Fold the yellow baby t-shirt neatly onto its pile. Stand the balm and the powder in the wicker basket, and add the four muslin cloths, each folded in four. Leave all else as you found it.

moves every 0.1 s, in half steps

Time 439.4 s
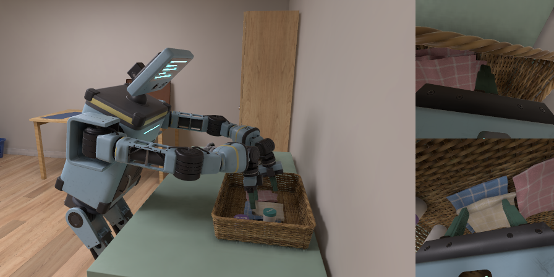C514 R549640538517598497528498596071e482579488 L581643580529596494594471482000e510577634

R498514500 L502510500
R498512500500500500497 L500510500
R498512500500500500509 L500510500
R496512501 L500508500
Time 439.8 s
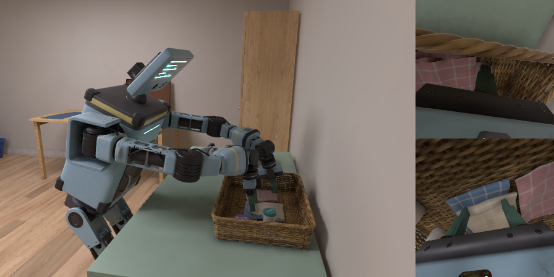C514 R549643538517598497528499596070e482580488 L582645580529596494594471482000e510579634

R494508501
R496504501
R500502500
hold
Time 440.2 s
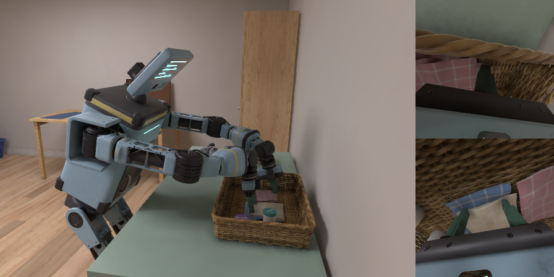C514 R548644538517598497528499596070e482581488 L582646580529596495594471482000e510579634

L500502500
hold
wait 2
R500502500
L500502500
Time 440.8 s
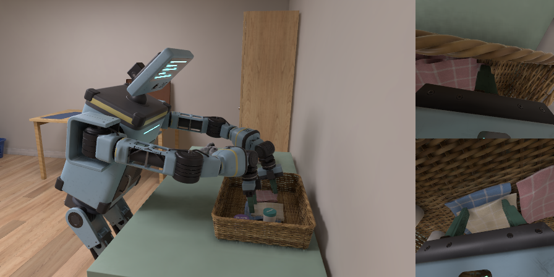C514 R548645538517598497528499596070e482581488 L582646580529596495594471482000e510579634

L500504500
L502504500
R500502500 L502502500
L500502500
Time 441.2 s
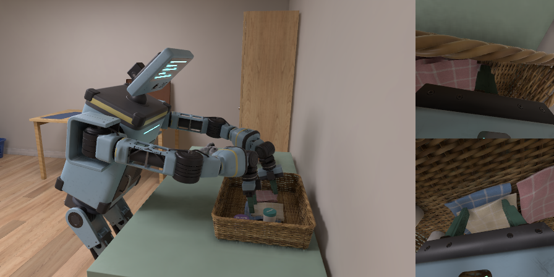C514 R548645538517598497528499596070e482581488 L582647580529596494594471482000e510579633

L499504504
L497504507
R498502500 L497504507
L497504507
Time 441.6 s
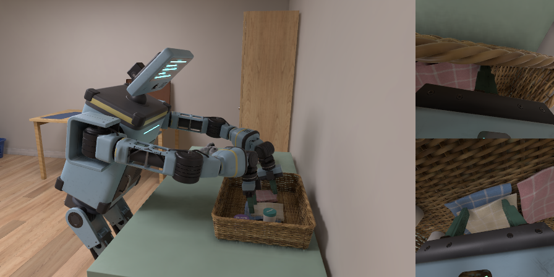C514 R548645538517598497528499596070e482581488 L581647581529596494594470482000e509580634

R500502500 L495504507
R500502500 L495504507
L498506509
R498502500 L498506509
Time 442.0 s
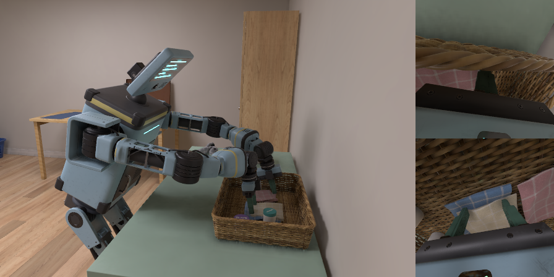C514 R548645538517598497528498596070e482582488 L581647582529596494594470482000e509579636

L496504509
L495504507
R500502500 L495506507
L496506509
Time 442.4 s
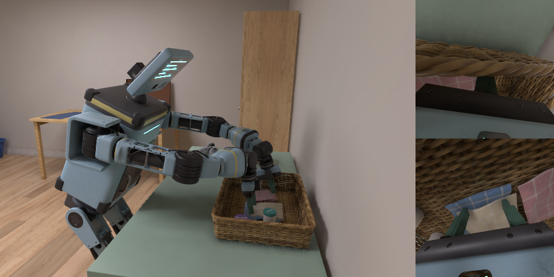C514 R548646538517598497528498596070e482582488 L580647583529596494594470482000e509579638

R498502500 L496506509
L496506509
L496506509
R500502500
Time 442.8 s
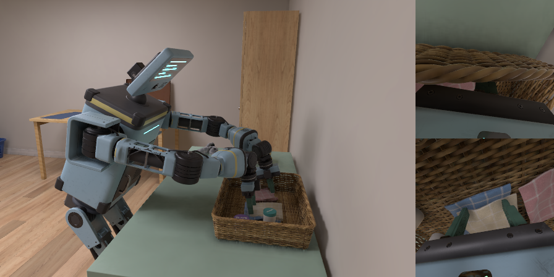C514 R548646538517598497528498596070e482582488 L579647585529595494594470482000e509579640

hold
hold
hold
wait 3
R500496500500500500497 L501502504
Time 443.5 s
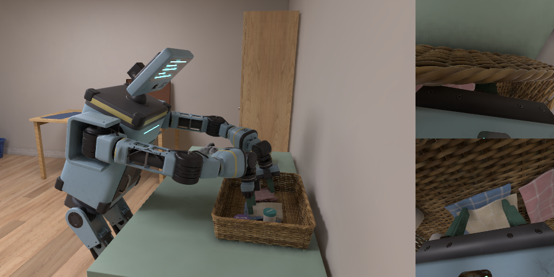C514 R547646538517598497528498596069e482582488 L579647585529596494594470482000e509579640

R498476498 L498484502500502502500
R496454499500500500497 L498466498502504502500
R493444497 L497456495502504500500
R491446498500502500497 L496464493502506500510
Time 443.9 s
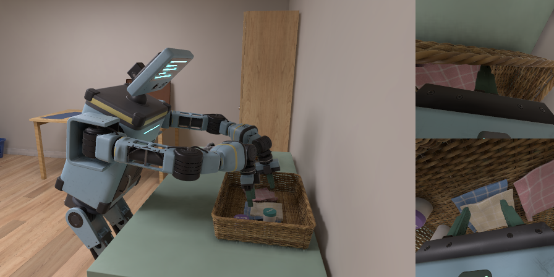C514 R546636538517598497528498596061e482578485 L578640584528596494593471479000e509577641

R489450494506512501500 L498470492504512499507
R488452490514522499496 L498476488508520498507
R483454485518528498500 L497480484510524500500
R479452480518530500496 L498480482510526500510
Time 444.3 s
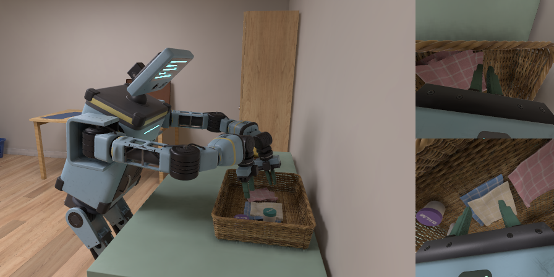C514 R543626536518598504543489589053e480574478 L578635582528596496589472464015e510574640

R477452476516530501500 L498482480508524498500
R476454474516530501495 L498484480508524498505
R474458473516530499500 L497486478510524498500
R474460473518528498496 L497488478510524498505e502484479
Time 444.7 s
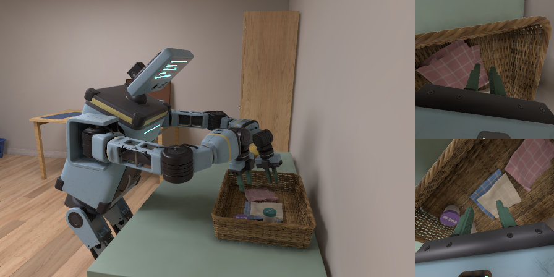C514 R538616530520597512562478576044e476572467 L577632577528596497581474447025e510572636

R474464473518528500500 L497490476508524498500
R474466475516530501496 L497490478508524498505
R476472481516530501500 L496496480508524498500
R478474484518528500500 L498496482510524498500
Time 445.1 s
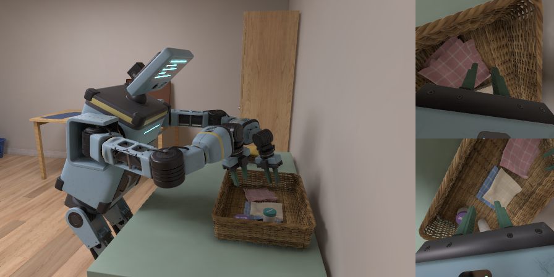C514 R533609525524595520576469557040e470571458 L577630573529596497569477432030e511570632

R481478488521526502500 L499498484510522500500
R482478492522522506495 L498500482508522500500
R482482493524520507500 L499502484508520500500
R483482495524520507500 L499502484508520500500
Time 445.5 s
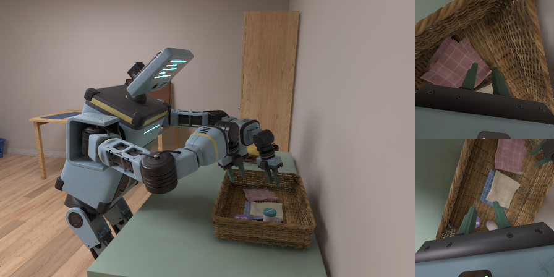C514 R529605523525592531586464537035e465573451 L577630569528596499557483420030e511569627

R482482493524522507500 L497502484508520500500
R483482495524520507495 L497502486508520500500
R483484495524520505500 L499502486508520498500
R483484495524520505500 L499504486508520498500
